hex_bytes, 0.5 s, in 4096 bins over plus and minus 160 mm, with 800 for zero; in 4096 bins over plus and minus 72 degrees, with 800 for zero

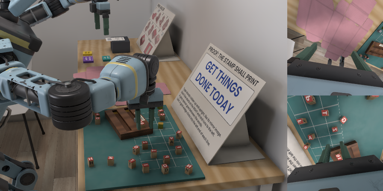R 7 546 966, 1 100 1, -98 1 -21, 30. L -182 346 1465, 0 100 0, 42 0 -91, 110. Base. Camera 620, 0 41 91, 100 -1 0

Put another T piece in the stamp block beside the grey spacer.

C7879B8B47F5800904B93800800800800800800000800800800
